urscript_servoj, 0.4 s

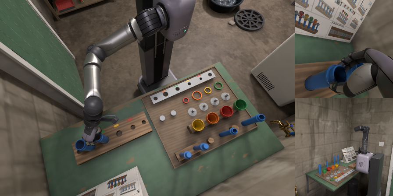R joints 145 109 51 91 -131 -77 43, 375 -605 165, 0 0 -100, 53 -85 0, 31, tips 13 17 104, 20 60 105, 5 60 105, -8 36 47. Torso joints 813. Base. Camera 570 -426 869, -33 15 -93, 49 87 -3
servoj([2.5320, 1.9087, 0.8950, 1.5921, -2.2948, -1.3469, 0.7518])
rq_move(158)
set_thumb([0.013, 0.017, 0.104])
set_index([0.020, 0.060, 0.105])
set_middle([0.005, 0.060, 0.105])
set_ring([-0.008, 0.036, 0.047])
set_torso([0.813])
set_base([0.000, 0.000, 0.0000])

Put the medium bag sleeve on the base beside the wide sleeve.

servoj([2.5319, 1.9074, 0.8974, 1.5893, -2.2911, -1.3500, 0.7487])
rq_move(131)
set_thumb([0.013, 0.011, 0.104])
set_index([0.021, 0.064, 0.105])
set_middle([0.005, 0.065, 0.105])
set_base([0.000, 0.000, 0.0002])
